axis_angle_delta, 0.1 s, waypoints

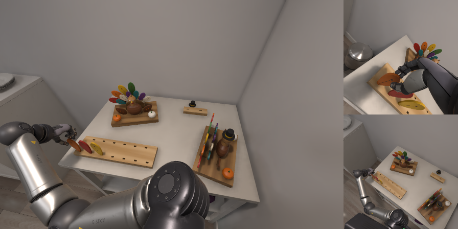R 569 -309 970, 0 0 -100, 6 -100 0, 19, tips 12 24 105, 20 55 106, 5 55 105, -8 34 55. Base. Head -78 45. Camera 69 -81 1455, 15 -69 -71, -98 -21 0

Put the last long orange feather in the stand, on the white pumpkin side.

position: 0.1 0.0 -0.6; rotation: -0.15 -0.23 -0.96 0.4; gripper: 1.8; thumb: 0.0 0.1 0.0; index: 0.0 0.1 0.0; middle: 0.0 0.1 0.0; ring: 0.0 0.0 0.0
base: -0.1 0.0 0.0
head: 0.5 0.0
